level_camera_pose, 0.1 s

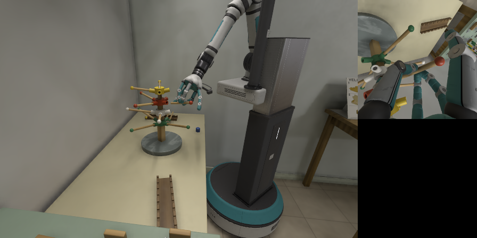R 20 271 815, -47 73 -49, -59 -67 -44, 6, tips 0 -11 145, 89 -29 145, 6 9 145, -6 9 146, -90 -29 145. Base. Camera 576, 0 41 91, 100 0 0
R505568454453573451441433456006t500500500i500500500m500500500r500500500l500500500 B500500500

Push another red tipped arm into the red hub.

R503567452453572449442431456019t500529477m486477480r514474478
